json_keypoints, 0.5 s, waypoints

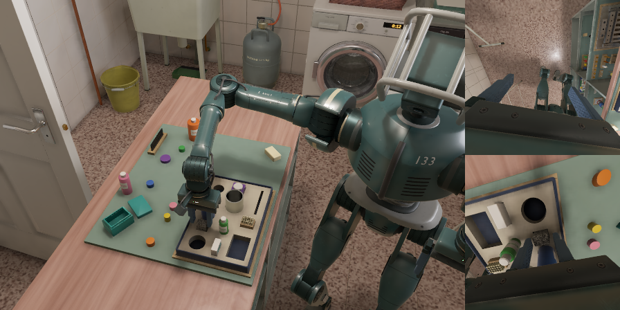R 412 -409 72, 1 0 -100, 33 -94 0, 41. L 363 206 278, 0 0 -100, 0 -100 0, 110. Base. Camera 962 113 1024, -59 -44 -68, -59 81 -1
{"right": {"points": [410.9, -409.2, 192.4, 401.4, -379.9, 72.4, 421.7, -437.9, 72.3]}, "left": {"points": [362.7, 205.6, 398.2, 362.7, 140.6, 278.2, 362.6, 270.6, 278.2]}, "base": [0.0, 0.0, 0.000]}

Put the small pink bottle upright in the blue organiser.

{"right": {"points": [410.7, -495.3, 257.1, 411.0, -459.7, 137.1, 419.1, -530.7, 137.3]}, "left": {"points": [362.5, 205.7, 398.2, 362.5, 140.7, 278.2, 362.5, 270.7, 278.2]}}
